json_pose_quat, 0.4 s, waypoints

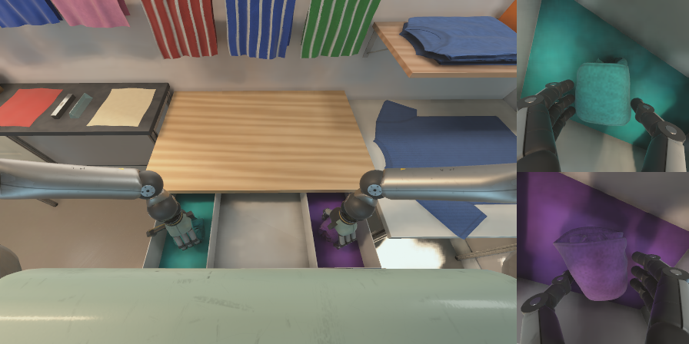R 337 -283 706, 0 -1 -100, -90 -43 1, 85, tips 0 -52 145, 23 50 146, 0 51 147, -23 50 147. L 332 268 705, -1 1 -100, 90 43 0, 84, tips 0 52 145, 23 -50 147, 0 -50 147, -23 -50 147. Base. Head 0 57. Camera 124 0 1450, 54 0 -84, 0 -100 0
{"right": {"position": [0.337, -0.283, 0.706], "rotation": [0.003, 0.845, -0.535, 0.000], "gripper": 0.085, "thumb": [0.000, -0.052, 0.145], "index": [0.023, 0.050, 0.146], "middle": [0.000, 0.051, 0.147], "ring": [-0.023, 0.050, 0.147]}, "left": {"position": [0.332, 0.268, 0.705], "rotation": [0.005, -0.535, -0.845, 0.000], "gripper": 0.084, "thumb": [0.000, 0.052, 0.145], "index": [0.023, -0.050, 0.147], "middle": [0.000, -0.050, 0.147], "ring": [-0.023, -0.050, 0.147]}, "base": [0.000, 0.000, 0.000], "head": [0.001, 1.002]}

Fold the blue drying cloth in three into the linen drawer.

{"right": {"position": [0.337, -0.282, 0.708], "rotation": [0.002, 0.847, -0.531, 0.001], "index": [0.023, 0.051, 0.146], "ring": [-0.023, 0.050, 0.146]}, "left": {"gripper": 0.085}, "head": [0.001, 1.000]}
